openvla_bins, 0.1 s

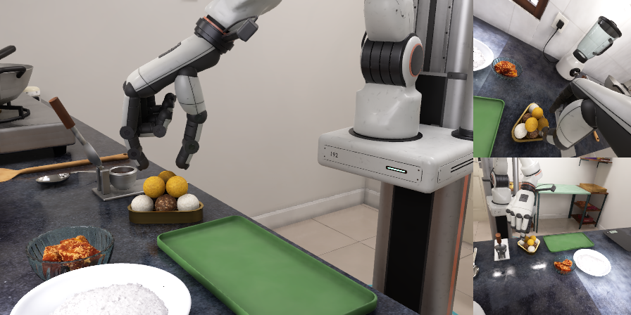R -117 0 797, -2 95 30, -100 1 -10, 23, tips 21 36 176, 22 98 178, 9 62 104, -14 59 92, -31 56 84. Camera 309, 0 -96 -28

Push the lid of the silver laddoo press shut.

114 114 125 141 116 130 42 128 128 128 128 128 128 128 128 128 128 128 128 128 128 128
